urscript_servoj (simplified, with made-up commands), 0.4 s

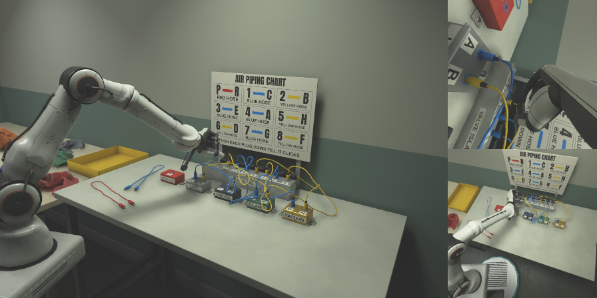R joints 36 30 97 -52 -31 -17, 760 -415 128, 56 -69 -46, 78 63 0, 9, tips 24 45 154, 25 89 157, 9 61 105, -14 58 92, -31 56 83. Torso joints 471. Base. Camera -599 -744 596, 93 22 -30, 24 -97 1
servoj([0.6204, 0.5301, 1.6904, -0.9129, -0.5366, -0.3019])
rq_move(238)
set_thumb([0.024, 0.045, 0.154])
set_index([0.025, 0.089, 0.157])
set_middle([0.009, 0.061, 0.105])
set_ring([-0.014, 0.058, 0.092])
set_little([-0.031, 0.056, 0.083])
set_torso([0.471])
set_base([0.000, 0.000, 0.0000])

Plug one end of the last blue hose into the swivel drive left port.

servoj([0.6312, 0.5058, 1.7107, -0.9347, -0.5837, -0.2314])
rq_move(239)
set_index([0.025, 0.088, 0.156])
set_middle([0.009, 0.062, 0.106])
set_ring([-0.014, 0.058, 0.093])
set_little([-0.030, 0.056, 0.085])
set_base([0.000, 0.000, -0.0003])
